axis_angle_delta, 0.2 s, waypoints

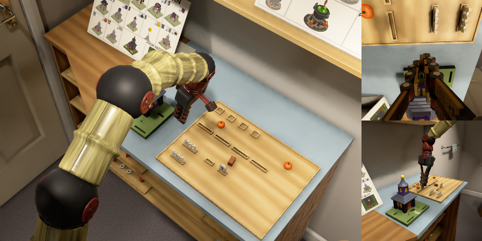R 711 -78 105, 9 22 -97, -91 41 1, 6. Base. Camera -185 -347 1305, 58 18 -80, 29 -96 0

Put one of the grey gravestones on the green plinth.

position: 2.3 4.4 -1.8; rotation: 0.61 -0.77 -0.16 0.5; gripper: 0.0
base: 0.0 0.0 0.0
